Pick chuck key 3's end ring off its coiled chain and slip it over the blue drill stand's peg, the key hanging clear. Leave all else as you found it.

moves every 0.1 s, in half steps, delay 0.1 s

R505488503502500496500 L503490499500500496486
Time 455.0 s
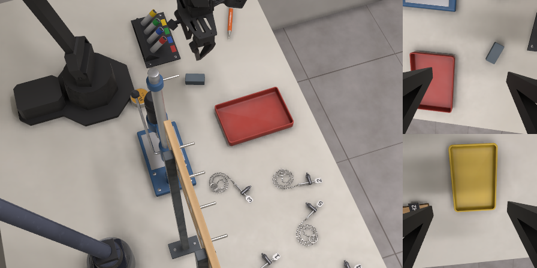C562 R575794259498600499469500595066 L494771452498600500470499595066

L508492488499500497500
L517496473497500496500
L531506444496500500500
L545518415494498504500
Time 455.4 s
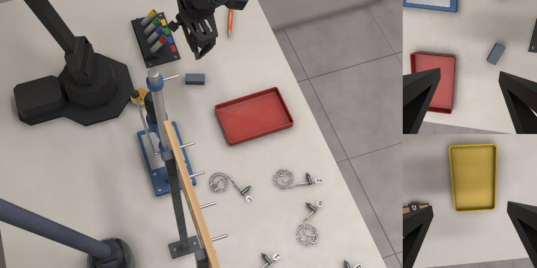C562 R575794259498600499469500595066 L496772449497600500469499595052

L555532389492498507500
L560544369489498513500
L563554355488498516500
L561560345488496521500
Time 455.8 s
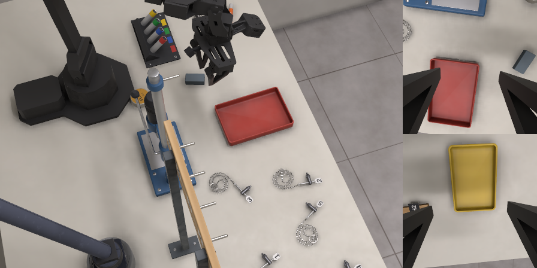C562 R575794259498600499469500595066 L504780431488599495467501594052

L557564343487494523500
L551568347486494524500
L544566357486494524500
L535560371486494524500
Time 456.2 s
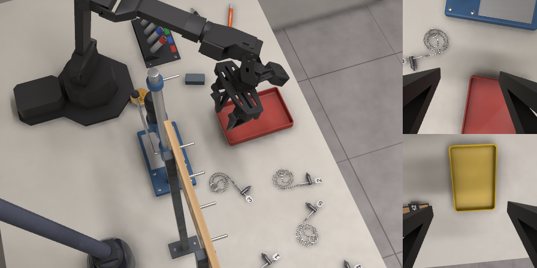C562 R575794259498600499469500595066 L512793408474596489463501593052

L528552387486494524500
L521544401486494524500
L515536418486494524500
L509530435485494522500
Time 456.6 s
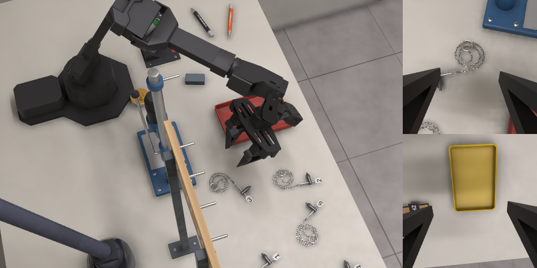C562 R575794259498600499469500595066 L515803393460590482460500592052

L505524452487494518500
L505516467489494514500
L503510479490496511500
L504502487492496507500
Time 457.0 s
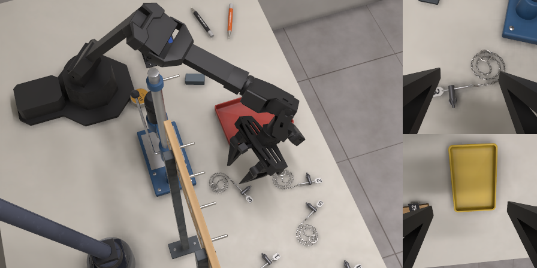C562 R575794259498600499469500595066 L515809388452584477458500591052

L506496492494498504500
hold
hold
L510484498
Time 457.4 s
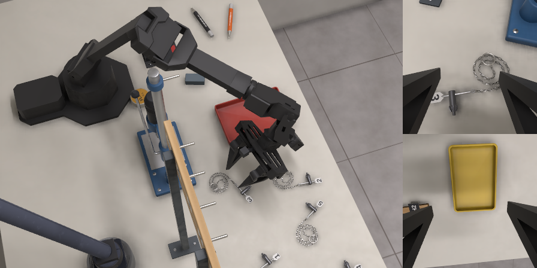C562 R575794259498600499469500595066 L514811387448582476457499590052

L510484498495498496474
L503484499495496496500
L490488502497490496500
L472494507497482496500
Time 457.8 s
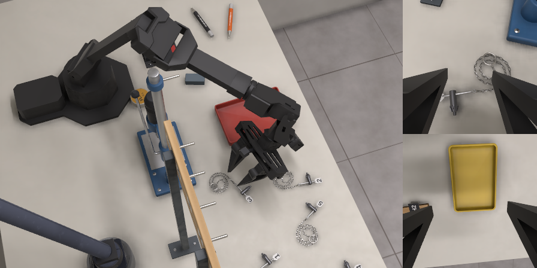C562 R575794259498600499469500595066 L513812387448582475456499590031

L459496507496476494500
L454500507495474493500
L455508505495476493500
L465516503496482494500
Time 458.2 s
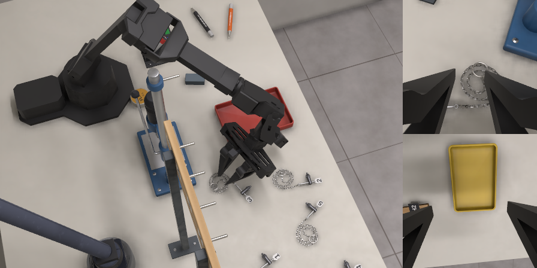C562 R575794259498600499469500595066 L507816388451582470447499585026

L478522500497488496500
L490520497
L497510496
L500504496
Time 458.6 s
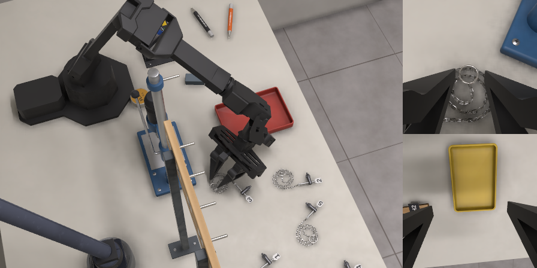C562 R575794259498600499469500595066 L503821389454582467441499581026

hold
hold
L502494496
hold
L498494495498500499500
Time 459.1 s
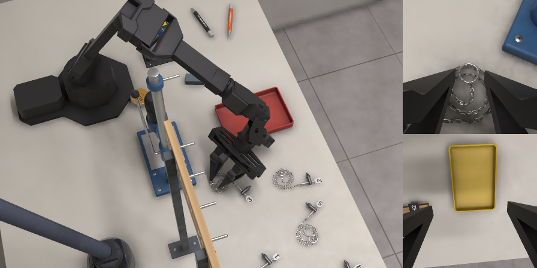C562 R575794259498600499469500595066 L503823389454582467441500581026

L495494491
L492496489500498500500
L491496487
hold
hold
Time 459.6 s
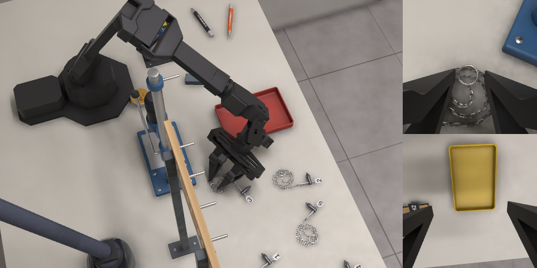C562 R575794259498600499469500595066 L502823389454582467441499581026

hold
L498492495
L498496495498500499500
L499500493
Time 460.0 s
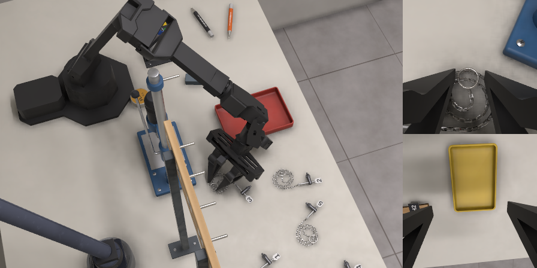C562 R575794259498600499469500595066 L502823388454582467441499581026

L501500494
L501502494
hold
L501502494499502497500
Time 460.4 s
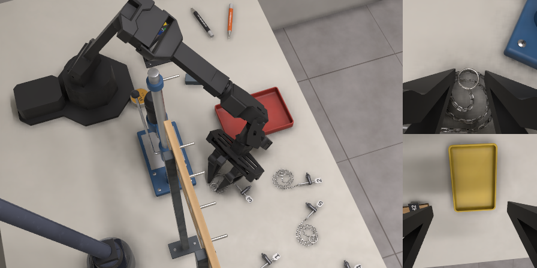C562 R575794259498600499469500595066 L502824388454582466440499580026

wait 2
L500494496498502499500
L498490495497502501500
hold
L498490495497500501500
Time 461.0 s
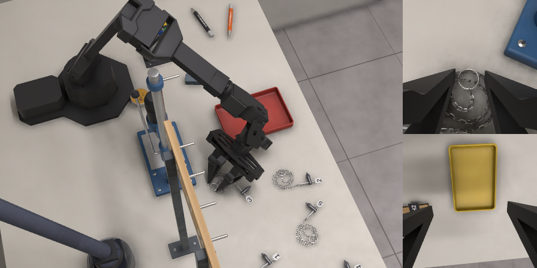C562 R575794259498600499469500595066 L501824388453582466441499580026

hold
L501490494496500498500
hold
hold
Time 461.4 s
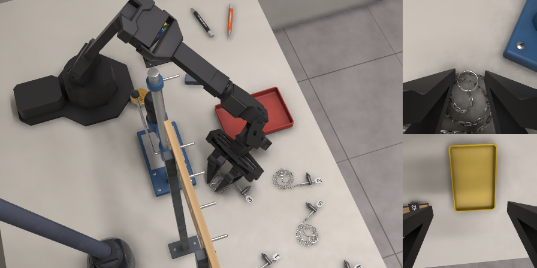C562 R575794259498600499469500595066 L501823388453581466440499580026

L505492498496500498497
L510492498497500496495
L515490501
L521488501498500495500
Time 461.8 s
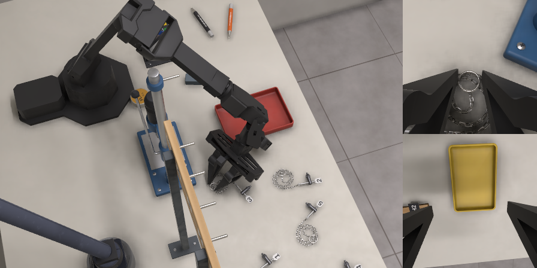C562 R575794259498600499469500595066 L501823388453581466441499580021

L523486502
L526486501
L524476500496498494500
L523468498
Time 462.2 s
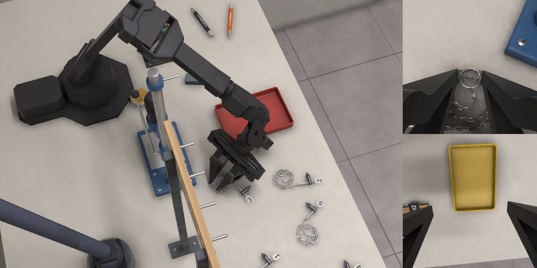C562 R575794259498600499469500595066 L502823388453581466441499581021

L516466494496498494500
L511468492
L503474490
L497478492497500496500
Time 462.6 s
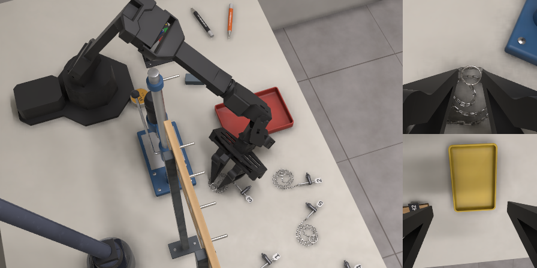C562 R575794259498600499469500595066 L503823388453581466440499580021

L494478490497500496500
L495478491
hold
hold
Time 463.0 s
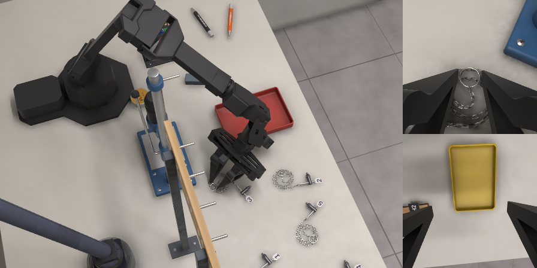C562 R575794259498600499469500595066 L502823388452581466441499580021

L510482489496500494504
L513488486
L513492486497500496500
L511496487497502496500
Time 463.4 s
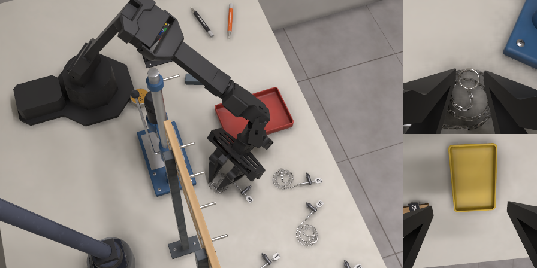C562 R575794259498600499469500595066 L502823388453581466440499580025

L507498490
L504498491
L504498491
hold
